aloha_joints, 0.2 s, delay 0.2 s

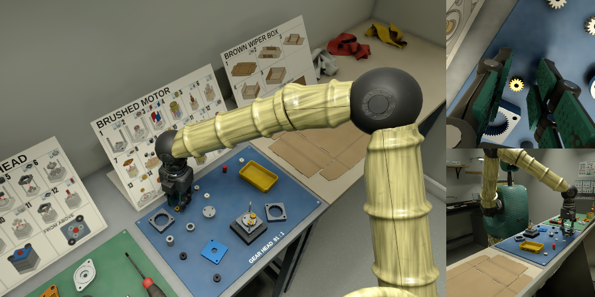R joints 142 9 39 104 -37 -54 104, 684 28 35, 1 1 -100, -79 -61 -1, 27. Torso joints 448. Camera 113 147 890, 61 -28 -74, -40 -92 1
[2.476, 0.160, 0.683, 1.814, -0.639, -0.949, 1.818, 0.24, 0.448]

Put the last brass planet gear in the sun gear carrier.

[2.469, 0.154, 0.675, 1.819, -0.643, -0.931, 1.821, 0.24, 0.448]
